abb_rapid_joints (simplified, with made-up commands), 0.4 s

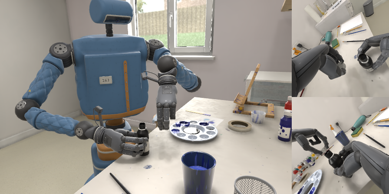R joints 49 34 -67 93 -144 4 -85, 570 8 63, 0 97 -23, 100 0 0, 35, tips 16 18 124, 26 70 126, 6 71 125, -15 69 121. L joints 65 21 -48 98 39 -86 29, 611 79 126, 0 0 -100, -92 40 0, 19, tips 17 -27 123, 25 -63 125, 6 -64 124, -13 -42 56. Torso joints 264. Camera 1199 -170 404, -92 30 -27, 32 95 -4
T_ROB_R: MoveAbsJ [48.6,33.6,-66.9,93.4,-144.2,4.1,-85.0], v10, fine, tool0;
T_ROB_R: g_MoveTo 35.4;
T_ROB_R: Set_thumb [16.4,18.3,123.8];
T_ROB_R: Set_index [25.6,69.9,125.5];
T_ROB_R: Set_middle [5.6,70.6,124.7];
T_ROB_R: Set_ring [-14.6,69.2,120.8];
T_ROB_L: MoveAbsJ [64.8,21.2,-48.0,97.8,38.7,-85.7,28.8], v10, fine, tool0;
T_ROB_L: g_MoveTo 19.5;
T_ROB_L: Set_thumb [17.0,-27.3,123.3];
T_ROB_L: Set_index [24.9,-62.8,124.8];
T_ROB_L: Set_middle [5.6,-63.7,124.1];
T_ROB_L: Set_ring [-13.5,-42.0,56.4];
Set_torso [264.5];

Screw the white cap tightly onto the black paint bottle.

T_ROB_R: MoveAbsJ [48.5,33.5,-66.9,93.3,-144.2,4.0,-85.0], v10, fine, tool0;
T_ROB_R: g_MoveTo 20.6;
T_ROB_R: Set_thumb [18.5,48.4,115.8];
T_ROB_R: Set_index [23.6,51.1,120.3];
T_ROB_R: Set_middle [5.6,60.8,121.8];
T_ROB_R: Set_ring [-14.7,66.3,120.1];
T_ROB_L: MoveAbsJ [66.5,16.4,-48.8,99.4,28.6,-97.3,46.2], v60, fine, tool0;
T_ROB_L: g_MoveTo 4.9;
T_ROB_L: Set_thumb [20.5,-52.4,115.1];
T_ROB_L: Set_index [24.0,-49.7,120.1];
T_ROB_L: Set_middle [5.6,-52.3,119.2];
T_ROB_L: Set_ring [-13.3,-41.6,57.1];
